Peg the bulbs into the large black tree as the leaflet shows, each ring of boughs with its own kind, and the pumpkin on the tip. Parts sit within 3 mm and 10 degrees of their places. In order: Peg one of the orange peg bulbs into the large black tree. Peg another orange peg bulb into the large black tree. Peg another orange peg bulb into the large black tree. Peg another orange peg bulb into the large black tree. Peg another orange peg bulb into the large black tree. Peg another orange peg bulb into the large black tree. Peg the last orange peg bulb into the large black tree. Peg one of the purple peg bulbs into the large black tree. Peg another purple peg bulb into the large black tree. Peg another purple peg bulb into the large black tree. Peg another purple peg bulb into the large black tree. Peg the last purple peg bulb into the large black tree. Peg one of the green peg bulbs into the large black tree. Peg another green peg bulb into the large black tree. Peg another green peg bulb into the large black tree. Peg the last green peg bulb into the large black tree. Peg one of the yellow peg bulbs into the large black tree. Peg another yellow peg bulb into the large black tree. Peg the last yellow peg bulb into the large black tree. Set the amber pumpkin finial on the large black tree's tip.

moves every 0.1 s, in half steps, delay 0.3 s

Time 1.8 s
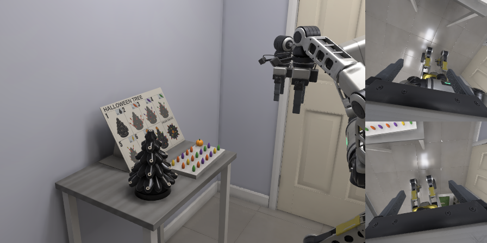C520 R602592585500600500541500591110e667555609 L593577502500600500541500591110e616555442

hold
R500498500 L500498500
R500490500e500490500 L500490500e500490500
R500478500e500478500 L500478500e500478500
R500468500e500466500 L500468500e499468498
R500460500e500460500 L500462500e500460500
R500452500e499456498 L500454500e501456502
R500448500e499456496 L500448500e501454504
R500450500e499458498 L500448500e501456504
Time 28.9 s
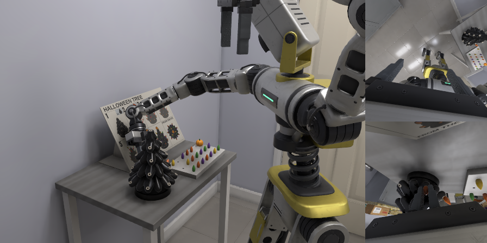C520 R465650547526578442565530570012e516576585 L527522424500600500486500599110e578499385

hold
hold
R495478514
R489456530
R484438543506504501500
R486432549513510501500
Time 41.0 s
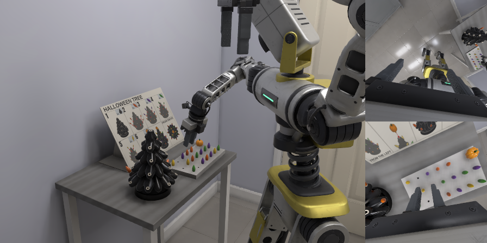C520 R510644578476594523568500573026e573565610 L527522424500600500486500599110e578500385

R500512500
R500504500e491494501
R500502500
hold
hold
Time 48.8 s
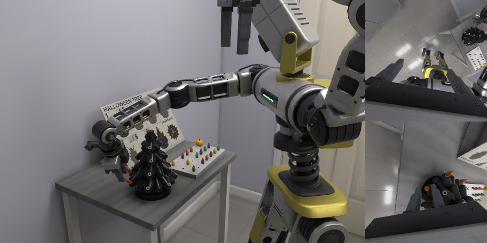C520 R448642510515592537506462592026e496574532 L527522424500600500486500599110e578499385

R516432570491506501500
R523432580490508503500
R528438583488508501500
R536452588488508501500
R545466591490508500500
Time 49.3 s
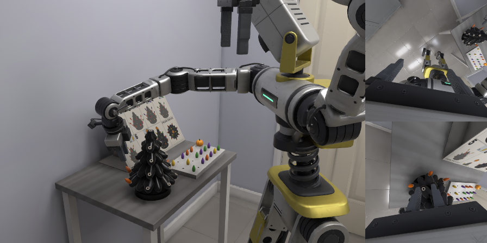C520 R450627523514594532509466594026e496565548 L527522424500600500487500599110e578500385

R554484592490508500500
R560498590490506503500
R565512587490506503500
R567522583488508501500
R569532579488508501500
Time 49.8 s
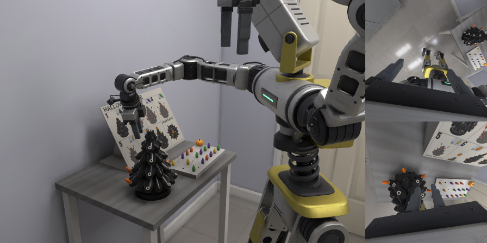C520 R462618547514597522517476596026e508559577 L527522424500600500486500599110e578500385

R568540574488508501500
R569546571490508500500
R569550569490506500500
R568552564490506503500
R570556563490508503500
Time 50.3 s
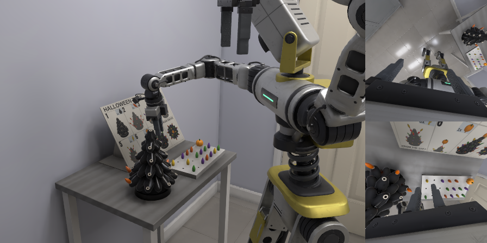C520 R480625568513599510524487596026e531562599 L527522424500600500486500599110e578500385

R570558563490508503500
R566556561490506503500
R557552552493504500500
R545544542496504501500
R526534523
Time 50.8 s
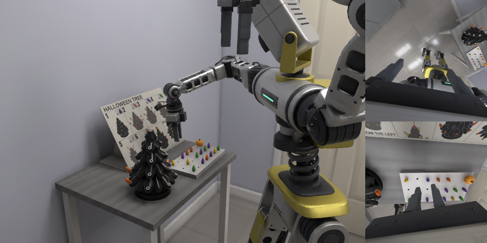C520 R499640585511599500530497595026e555564608 L527522424500600500486500599110e578500385

R511526509
R502516503
R500508503
R500502500
hold
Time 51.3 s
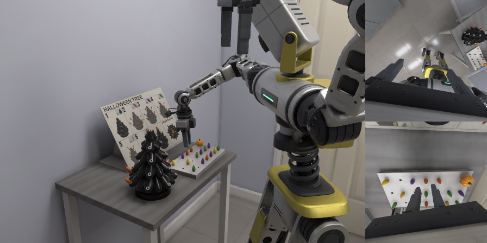C520 R507650593510599497532500595026e564562610 L527522424500600500486500599110e578499385

hold
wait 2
R500522500
R500542500
R500546500
R500534500
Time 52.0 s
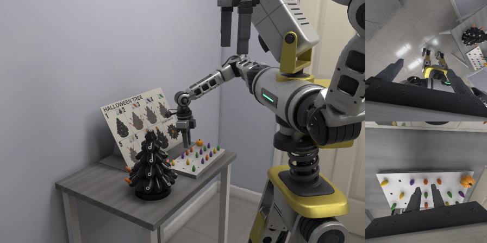C520 R507651593510599497532500595026e564563610 L527522424500600500487500599110e578499385

R502522499
R500510500
hold
R500500500
R500500500500500500474
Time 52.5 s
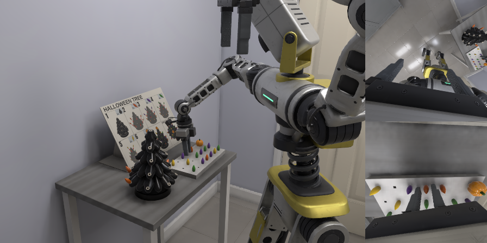C520 R507660593511599497532500595026e559564609 L527522424500600500486500599110e578499385

hold
hold
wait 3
R500478500
R500456500
R500444497
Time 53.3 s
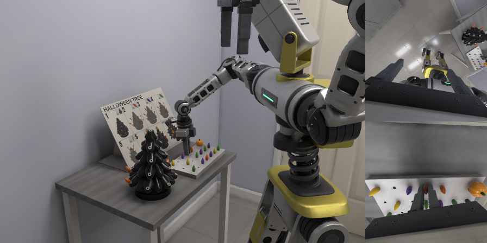C520 R507660593510599497532500595012e559564609 L527522424500600500486500599110e578499385

R501444492502500499500e524498502
R501452470504502499500e514502502
R502460444507502500500e498502501
R504466420512504499500
R507472404516504498500
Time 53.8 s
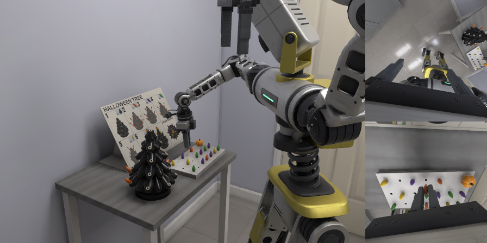C520 R507650592510599497532499595012e564563610 L527522424500600500486500599110e578500385

R507478397517504500500
R507480397516506501500e421510486
R504482396514506499500e401508472
R501484396516506498500e388508460
R498486395517506500500e378508443
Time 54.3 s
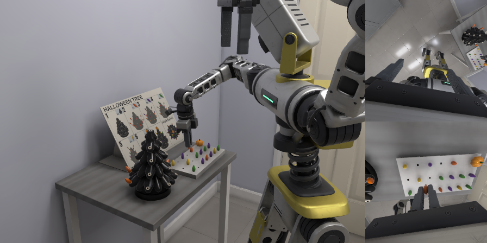C520 R509640568510599510535487593012e552565608 L527522424500600500487500599110e578500385

R494486396517506500500
R490486397516506498500
R482490397514506499500
R474494398516506501500
R465498400516504501500
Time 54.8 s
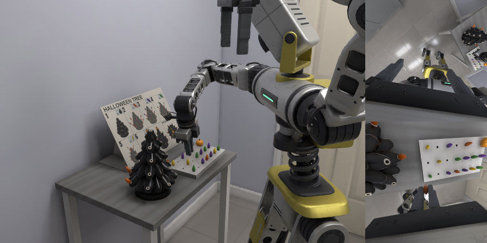C520 R508636540511596525540472587012e520567590 L527522424500600500486500599110e578499385

R454502405517504500500e433500376
R443506413517504500500e446482374
R428512424516504501500e462486382
R417516436514504502500
R409522452514504502500
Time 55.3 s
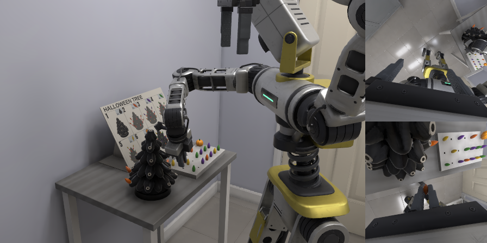C520 R498635514514591540544458580012e499568558 L527522424500600500487500599110e578499385

R410526464513504501500
R424526476508502501500
R442522485504500502500
R468520496
R489518505
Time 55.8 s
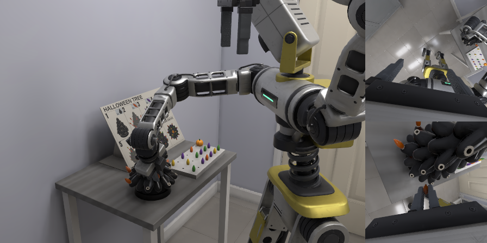C520 R476640500516584551547448571012e496571532 L527522424500600500486500599110e578499385

R499514508
hold
R500502503
hold
hold
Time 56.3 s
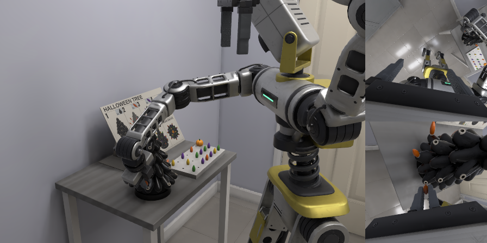C520 R470644499515584552548448571012e496573529 L527522424500600500487500599110e578499385

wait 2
R502508503
R504516509
R503518510
R501514509
R503514510
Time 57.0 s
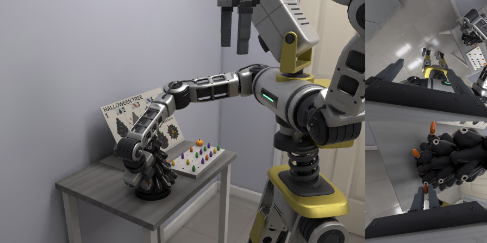C520 R471646500515584552547448571012e496574530 L527522424500600500486500599110e578499385

R501516512
R500510507
hold
hold
R500502503500500500514
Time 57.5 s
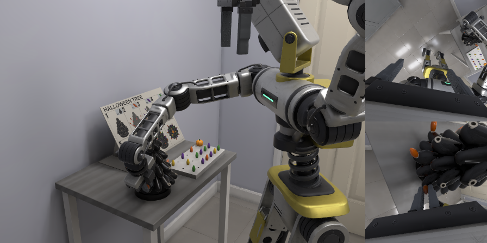C520 R471650503515584552548448571012e497576532 L527522424500600500486500599110e578499385

hold
hold
hold
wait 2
R498478484
R498458470
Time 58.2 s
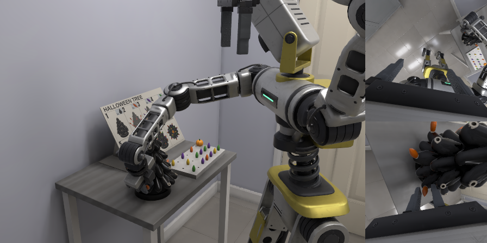C520 R471650503515584552548448571026e497576532 L527522424500600500486500599110e578499385

R498452467
R504460478
R522462496497498500500e494464516
R542462514494498499500e493456545
R565462535489496498500e496456580
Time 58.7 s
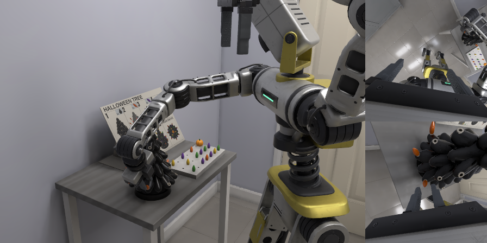C520 R471641497515584552547448571026e496572528 L527522424500600500486500599110e578499385

R579464552485494496500
R583470564481492494500
R580480573479492495500
R574492579479492495500
R569500586481492494500
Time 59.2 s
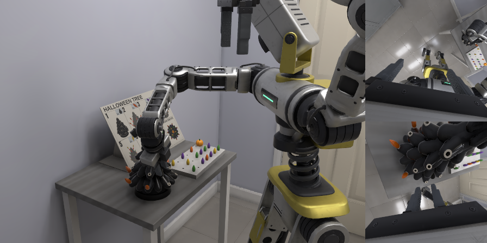C520 R486632505514589544544454578026e496563544 L527522424500600500487500599110e578500385

R564508592481492494500
R559514596479492495500
R555518594479492495500
R552522593482492496500
R548524594482492496500
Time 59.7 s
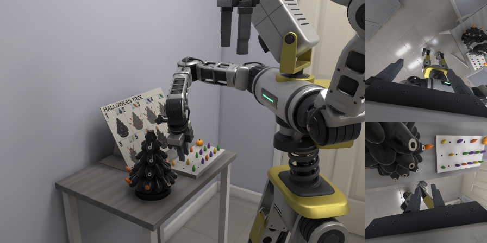C520 R504631527514595528536469588026e508561577 L527522424500600500486500599110e578500385

R544526596480492497500
R543530597480492497500
R541532598482492496500
R540534597482490496500
R538534594482492496500
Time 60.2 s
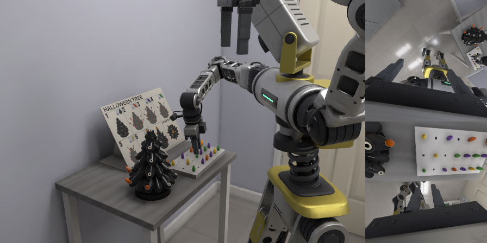C520 R519639555516598509527487595026e550564607 L527522424500600500486500599110e578500385

R534530581488494497500
R527526565492496499500
R515524538
R506520518
R502514506
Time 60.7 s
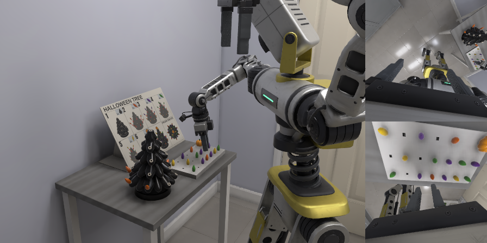C520 R528646576518598497521499598026e574563610 L527522424500600500486500599110e578500385

hold
R500502500
hold
hold
hold
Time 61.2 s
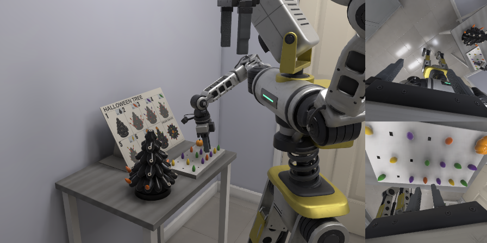C520 R529650580518598496521500598026e577563609 L527522424500600500486500599110e578500385

hold
R500522500
R498544501
R498546501
R500534500
R500522500
R500510500
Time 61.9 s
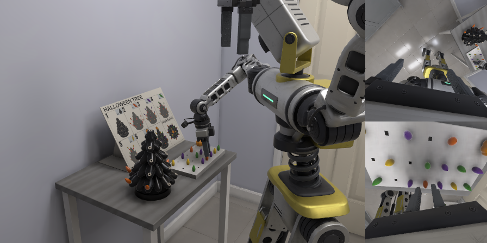C520 R529657580519598496521500598026e572563610 L527522424500600500486500599110e578500385

hold
R500500500
R500500500500500500474
hold
hold
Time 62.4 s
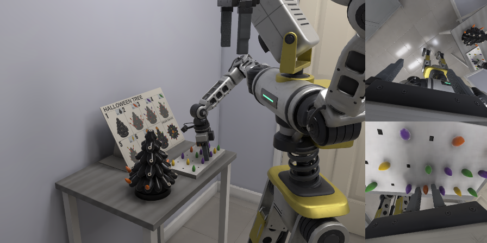C520 R529660580519598496521500598026e570563610 L527522424500600500486500599110e578500385

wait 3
R500478500
R500458500e534502495
R498452497501498502500
R493456487504496502500
R481464467508494504500
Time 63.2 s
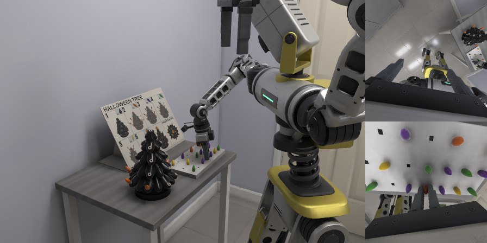C520 R529658580519598496521500598012e571563610 L527522424500600500486500599110e578500385

R466472446512490506500
R455478424516484508500
R450484413518480512500
R451488407519480513500
R452490406519482513500e352504456
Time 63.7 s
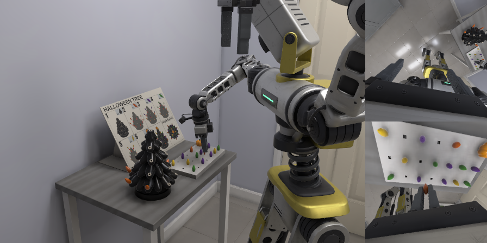C520 R525648574515599502516495599012e571564610 L527522424500600500486500599110e578500385

R454492405518482512500
R454492405519480513500
R457494403519480513500
R459494402521480512500
R459494402521480512500
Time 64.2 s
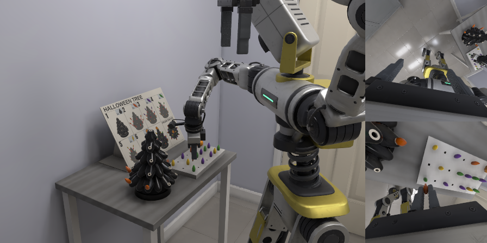C520 R512644549502598522500478598012e534565601 L527522424500600500487500599110e578500385

R459496402519480513500
R460496403518480512500
R463498408517482510500
R469500426510488507500
R477504448506492505500
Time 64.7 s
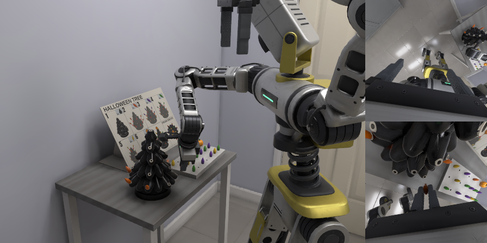C520 R499643521484590541485457589012e501569563 L527522424500600500486500599110e578500385

R485508476
R490512497
R495510504
R498506504
hold
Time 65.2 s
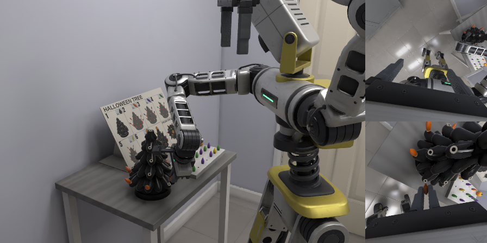C520 R492643507476585546480449584012e497571548 L527522424500600500486500599110e578500385

hold
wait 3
R502504503
R502510506
R500510507
R497508507
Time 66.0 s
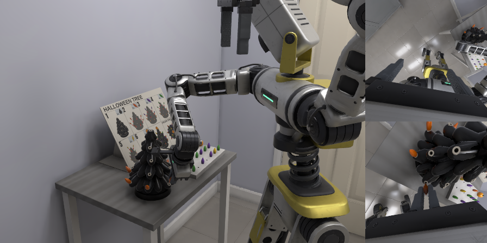C520 R492645507476586546480449584012e497571549 L527522424500600500486500599110e578500385

R496510505
R494512505
R492514506
R491516509
hold
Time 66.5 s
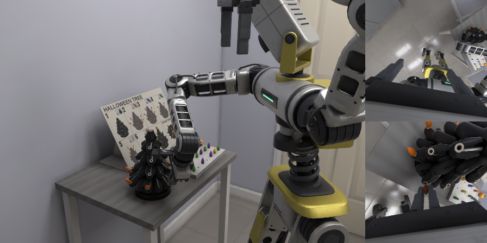C520 R492647509476586546480449584012e497572550 L527522424500600500486500599110e578500385

hold
hold
R498502501500500500514
hold
hold
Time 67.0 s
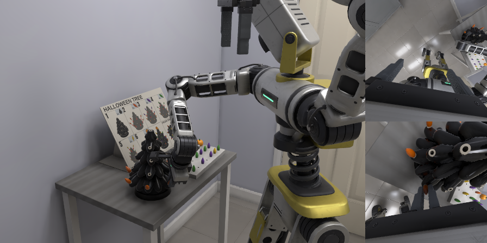C520 R490650510476586546480449584012e498573551 L527522424500600500486500599110e578500385

hold
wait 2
R510480490
R520460480
R524456478
R521462485e494468485
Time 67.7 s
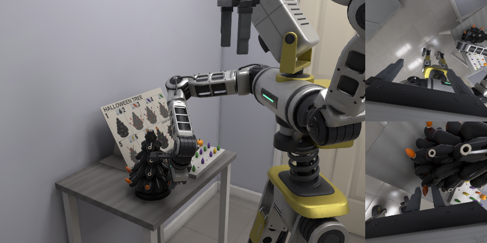C520 R490650510476586546480449584026e498573551 L527522424500600500486500599110e578500385

R519474506499502498500e497464500
R518486529496506495500e503472532
R522494558491512491500
R524498581487518489500
R526500595483524487500
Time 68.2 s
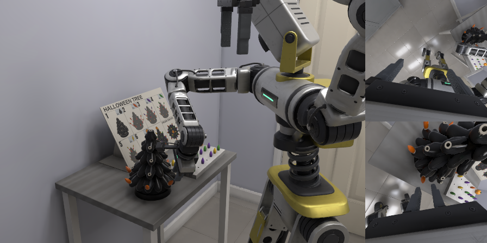C520 R496640508477586546481450585026e497567548 L527522424500600500486500599110e578499385

R527502599481526487500
R527504599481526487500
R527504599481526484500
R525504600481528484500
R522506600482528486500
